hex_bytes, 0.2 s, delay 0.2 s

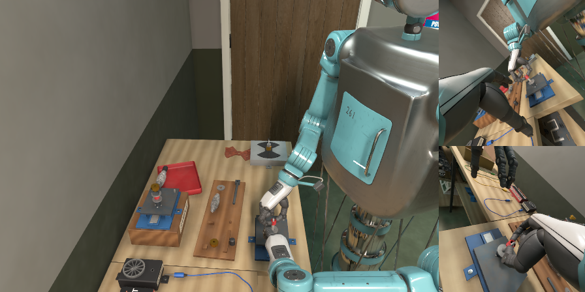R 138 747 730, 1 99 -10, -91 -3 -42, 5, tips 18 32 107, 18 59 109, 7 45 67. L 116 694 558, -5 90 44, 12 44 -89, 96, tips 15 12 123, 24 -105 124, 6 -106 125. Base. Camera 825, -2 53 85, 100 3 0

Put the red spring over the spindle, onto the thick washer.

7F2803854800800800FD6800800800800800800800800800800800800800800800000800800800800800800800800800800800800
